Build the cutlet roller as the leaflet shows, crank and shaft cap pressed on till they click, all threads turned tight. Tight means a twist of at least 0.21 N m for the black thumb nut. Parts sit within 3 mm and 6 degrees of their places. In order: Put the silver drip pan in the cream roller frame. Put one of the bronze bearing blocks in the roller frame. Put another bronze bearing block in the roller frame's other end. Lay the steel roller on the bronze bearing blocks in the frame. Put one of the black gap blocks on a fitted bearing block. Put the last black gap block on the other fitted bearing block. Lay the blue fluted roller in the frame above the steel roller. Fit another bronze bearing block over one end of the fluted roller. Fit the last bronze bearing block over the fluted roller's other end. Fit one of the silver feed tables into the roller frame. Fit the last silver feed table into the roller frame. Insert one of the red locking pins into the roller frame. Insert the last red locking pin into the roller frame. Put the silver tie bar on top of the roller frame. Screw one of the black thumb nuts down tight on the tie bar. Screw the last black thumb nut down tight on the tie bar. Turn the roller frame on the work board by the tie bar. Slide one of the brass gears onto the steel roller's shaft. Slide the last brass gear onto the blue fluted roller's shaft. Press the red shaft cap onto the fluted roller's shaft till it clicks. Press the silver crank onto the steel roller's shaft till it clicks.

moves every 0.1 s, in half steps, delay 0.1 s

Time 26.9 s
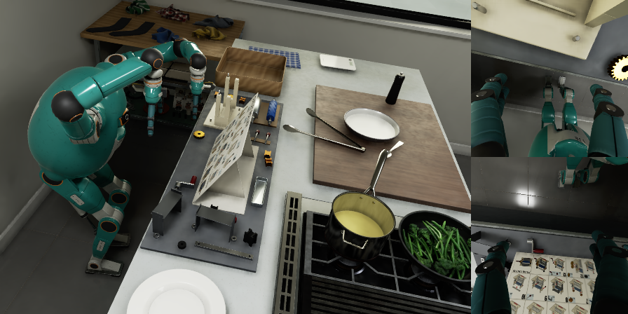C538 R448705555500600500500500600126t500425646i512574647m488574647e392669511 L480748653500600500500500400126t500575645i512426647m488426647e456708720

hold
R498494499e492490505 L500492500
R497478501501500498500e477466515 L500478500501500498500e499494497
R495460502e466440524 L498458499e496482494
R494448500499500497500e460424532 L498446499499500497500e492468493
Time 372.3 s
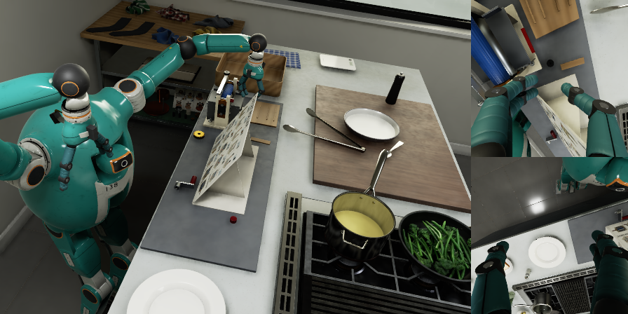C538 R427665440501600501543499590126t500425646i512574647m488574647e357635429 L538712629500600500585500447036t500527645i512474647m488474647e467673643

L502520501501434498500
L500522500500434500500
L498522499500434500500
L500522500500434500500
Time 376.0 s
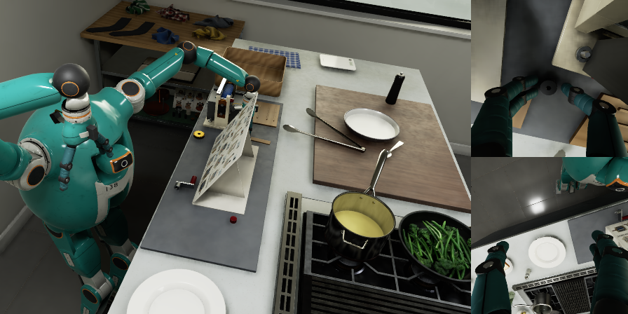C538 R427665440501600501543499590126t500425646i512574647m488574647e358635429 L538757630500600498492502600036t500527645i512474647m488474647e468679644

hold
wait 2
L500502500
hold
L500502500
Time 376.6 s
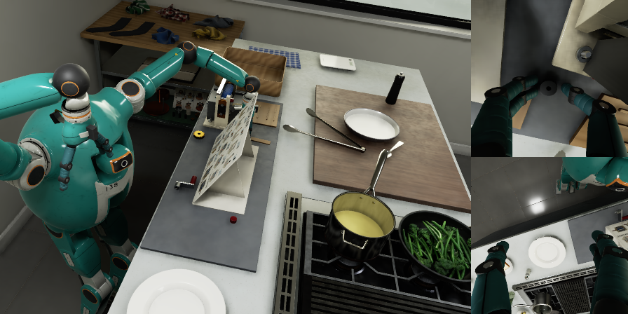C538 R427665440501600501543499590126t500425646i512574647m488574647e357635429 L538757630500600498492502600036t500527645i512474647m488474647e468679644

L500502500
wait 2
Lt500493500i500505500m500508500
Lt500490500m500510500
Li500505500m500505500
Lt500495500i500505500m500505500
Lt500501500i500505500m500501500
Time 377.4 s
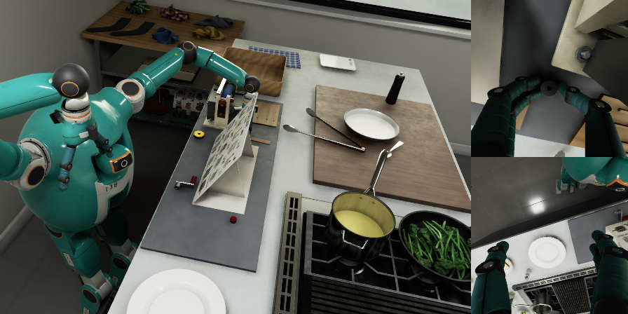C538 R427665440501600501543499590126t500425646i512574647m488574647e358635429 L538757630501600498492502600024t500521645i512478647m488481647e468679644

Lt500495499i500504499m500504499
Lt500484494i500510496m500512496
Lt500474488i500517493m500519492
L501500498t500475488i500517493m500520492
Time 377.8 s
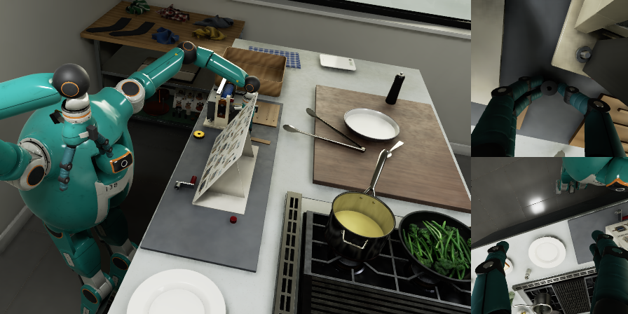C538 R427665440501600501543499590126t500425646i512574647m488574647e358635429 L538757630501600499492502600019t500519645i512483646m488483647e468679644

L500494500t500477489
L500482500t500479491m500519493
L500466500t500480491i500516494m500518493
L500446500i500515494
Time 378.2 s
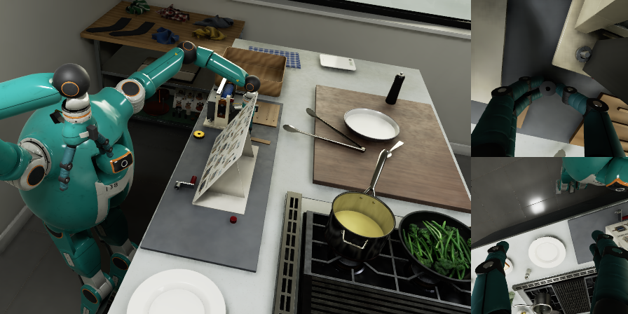C538 R427665440501600501543499590126t500425646i512574647m488574647e358635429 L538756629501600498492502600016t500517644i512484646m488483646e467678644

L500426500t500481492m500517493
L497406501t500482492i500514494
L492392504i500514495
L483388505502496501500m500516494
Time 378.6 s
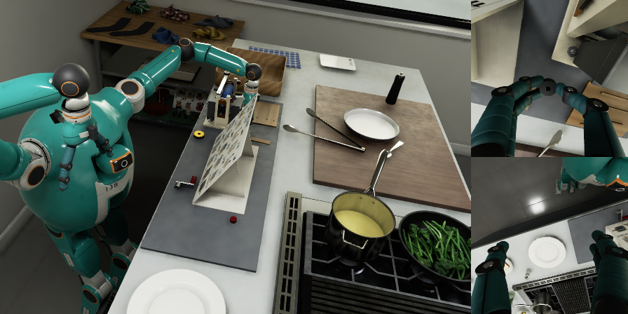C538 R427665440501600501543499590126t500425646i512574647m488574647e357635429 L538741630501600498492502600017t500517644i512484646m488483646e465676645

L477388504502492501500
L467396509502486501500
L452410514502476501500
L434432518502466501500
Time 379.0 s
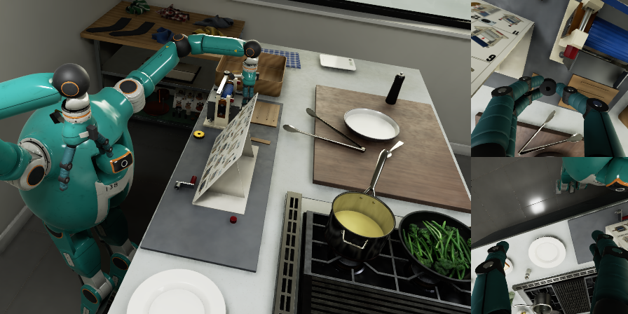C538 R427665440501600501543499590126t500425646i512574647m488574647e357635429 L532717631501600499486501599017t500517644i512484646m488483646e461672647

L416454525501458503500t500483493i500513495
L411478527499456502500e422502531
L416494525500458500500e423508529
L434504518502468501500e435506519
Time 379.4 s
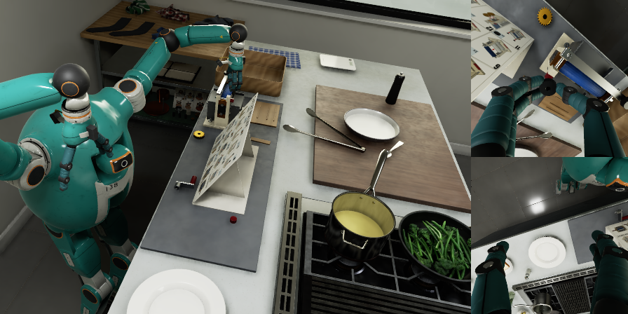C538 R427665440501600501543499590126t500425646i512574647m488574647e357635429 L515706636501600500458501591017t500517645i512484646m488483646e447671652

L455506513501482503500e456498509
L476504506499492502500e476494502
Le487492500
L498502499
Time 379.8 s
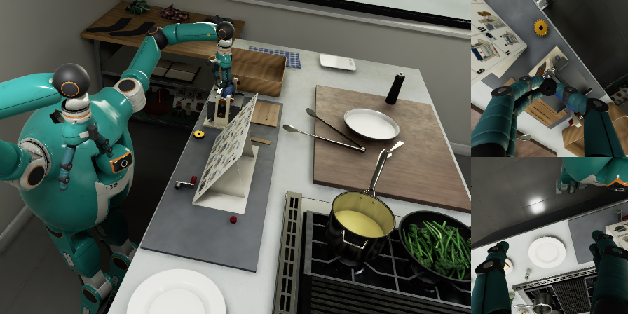C538 R427665440501600501543499590126t500425646i512574647m488574647e357635429 L505707639501600500444500583017t500517645i512484646m488483646e436671655

L500500500
hold
hold
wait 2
L500502500500494500500
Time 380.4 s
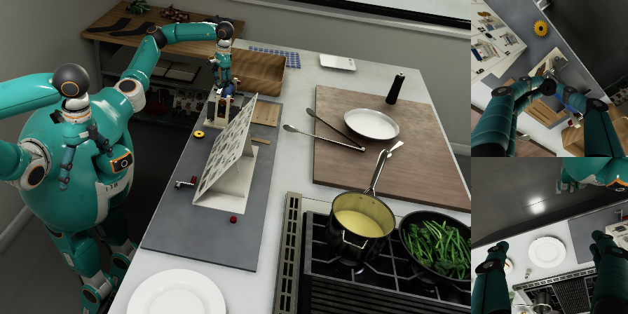C538 R427665440501600501543499590126t500425646i512574647m488574647e357635429 L505707639500600500444500583017t500517645i512484646m488483646e435670655

L498504499499486497500
L498504499499480497500
L496506500497476497500
L496508499497474497500
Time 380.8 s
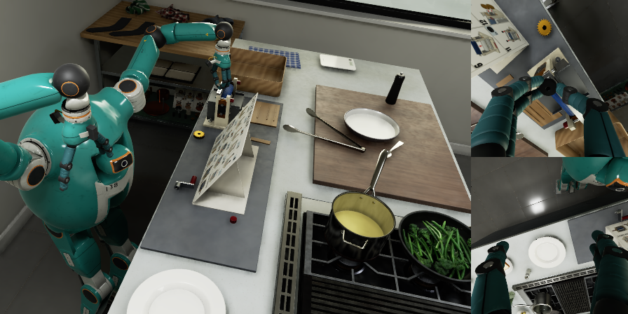C538 R427665440501600501543499590126t500425646i512574647m488574647e358635429 L504708639502600499435502576017t500517645i512484646m488483646e434670655

L496506499498474495500
L498504499499480497500
L498502499499486497500
hold
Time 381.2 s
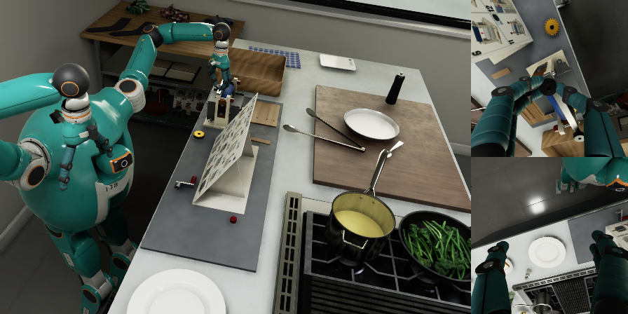C538 R427665440501600501543499590126t500425646i512574647m488574647e358635429 L504709639504600498423504564017t500517645i512484646m488483646e432670655

L500502500500496500500
hold
hold
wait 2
L500504500504500501500
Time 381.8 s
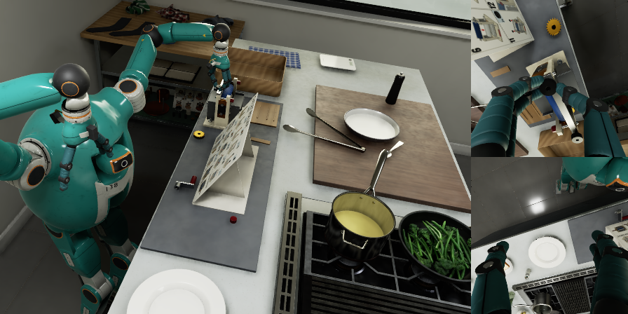C538 R427665440501600501543499590126t500425646i512574647m488574647e358635429 L504709639505600498421505561017t500517645i512484646m488483646e431670655

L501508498506500502500
L501510498
L502510501502500501500
L500510500
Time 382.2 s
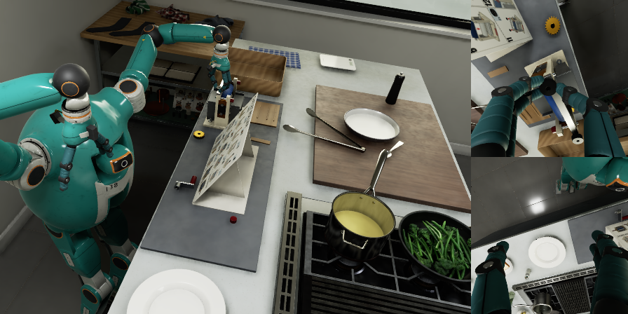C538 R427665440501600501543499590126t500425646i512574647m488574647e358635429 L504711638504600501421502561017t500517645i512484646m488483646e432669655

L500508500
L500504500
L500504500
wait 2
L500504500502516501500
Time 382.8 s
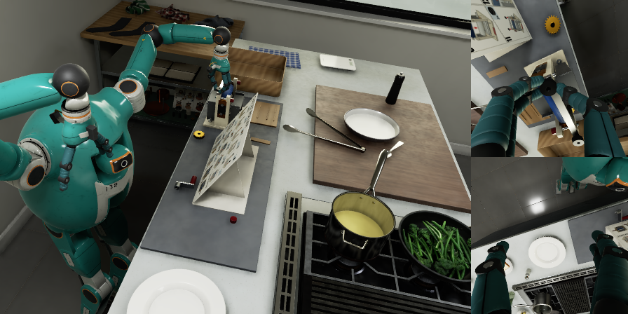C538 R427665440501600501543499590126t500425646i512574647m488574647e358635429 L504712638504600501421502561017t500517645i512484645m488483646e432669655

L500504500501536503500
L500504500501566503500e505510504
L500504500503592503500
L498502499503604503500
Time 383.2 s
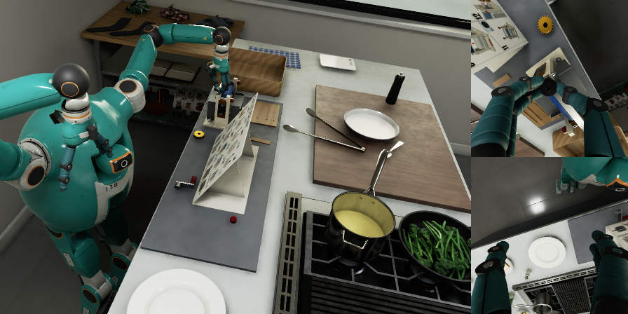C538 R427665440501600501543499590126t500425646i512574647m488574647e358635429 L504712639504600501440501580017t500517645i512484645m488483646e432670656

L498502499505608504500e504508501
L498502499503608503500
L498502499503608503500i500511496m500516493
L498502499503606503500e501508503
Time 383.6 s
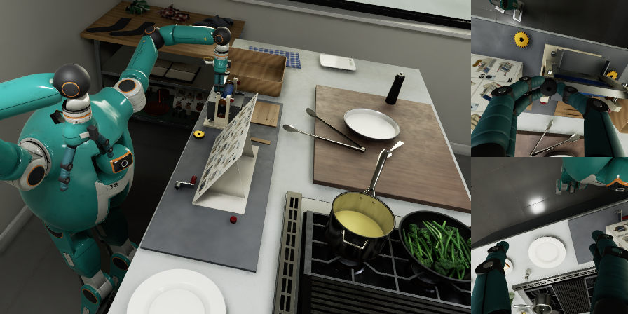C538 R427665440501600501543499590126t500425646i512574647m488574647e358635429 L504712638504600502514498599017t500518645i512485645m488484646e433672656

L498502499505606504500
L496502500503606503500
L496502500503608503500e499508502
L496502500503608503500
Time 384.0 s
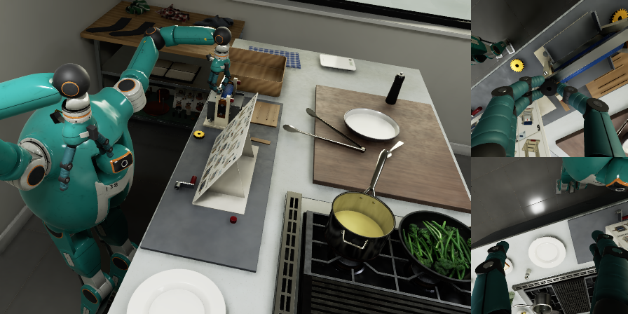C538 R427665440501600501543499590126t500425646i512574647m488574647e357635429 L504712638503600501579496561017t500518645i512485645m488484645e433673656

L497502501503608503500
L497502501503606503500e500508504
L497502503504606501500t500480492m500515495
L497502503504608501500
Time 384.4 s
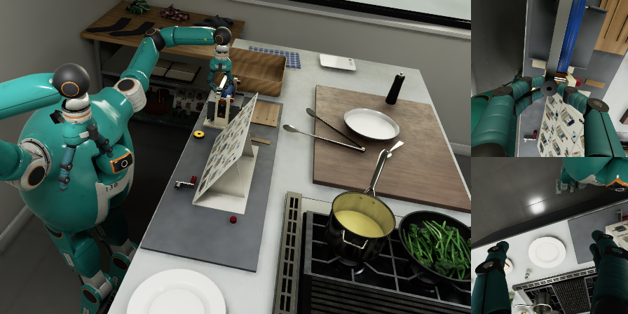C538 R427665440501600501543499590126t500425646i512574647m488574647e357635429 L504712638503600501599497486017t500519645i512485645m488485645e434674657

L497502503505606504500e502508501
L497502503505606504500
L497502503503606503500
L497500503503606503500t500482492i500510497m500514495e501508503
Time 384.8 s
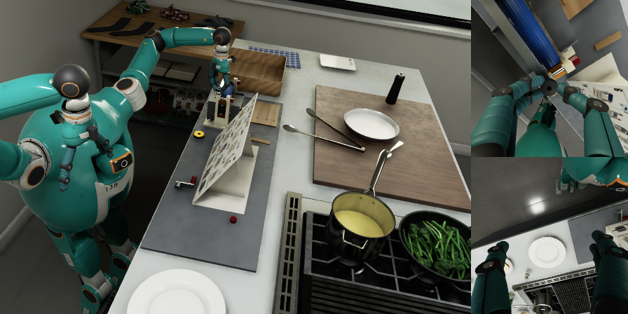C538 R427665440501600501543499590126t500425646i512574647m488574647e358635429 L504712638504600502560499420017t500518645i512485645m488485646e434675657

L497502503503606503500
L499502504505608504500
L499502504505606504500t500483493i500509497m500513495
L499502504503606503500
